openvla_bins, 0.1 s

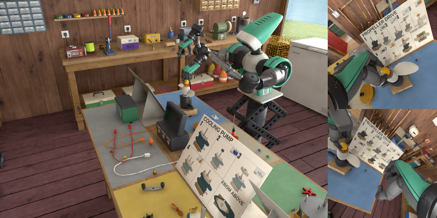R 148 -363 1805, 2 89 46, -91 20 -35, 25, tips 16 19 107, 17 75 108, 6 44 74, -10 40 66, -21 39 59. L 149 -186 1651, -5 81 58, 92 -19 35, 11, tips 16 -29 124, 15 -65 125, 7 -45 63, -10 -43 57, -21 -41 51. Base. Camera 1657, -1 -89 -46

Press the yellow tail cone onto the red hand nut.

128 128 128 128 128 128 66 128 128 128 128 128 128 128 128 128 128 128 128 128 128 128 128 129 129 128 128 128 0 128 128 128 128 128 128 128 128 128 128 128 128 128 128 128 128 128 128
